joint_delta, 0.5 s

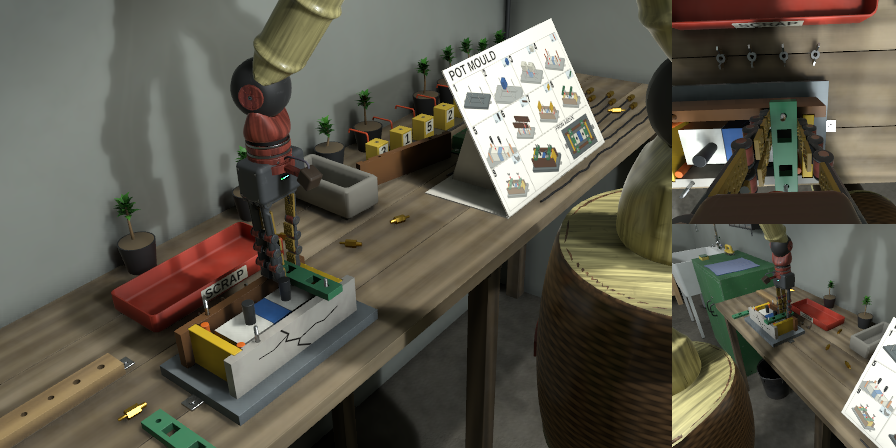R joints -4 18 35 92 0 35 25, 582 37 100, 0 0 -100, -36 -93 0, 31. Torso joints 247. Camera 144 901 693, 32 -81 -49, -94 -33 -7

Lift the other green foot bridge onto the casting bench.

R516452487528501534483469
